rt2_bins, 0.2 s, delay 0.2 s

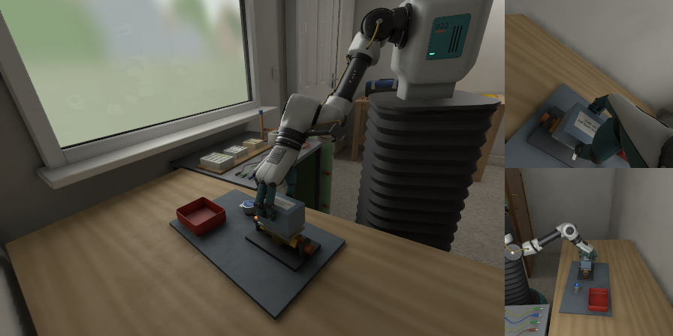R 525 -419 114, 0 0 -100, 87 -49 0, 53, tips 15 11 124, 24 79 125, 6 79 125, -10 42 56, -22 41 51. Base. Camera 962 -325 412, -87 -30 -40, -29 95 -8

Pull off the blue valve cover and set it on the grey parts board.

0 132 126 149 128 128 128 153 128 128 128 128 128 128 128 128 128 128 128 128 128 128 128 128 128 128
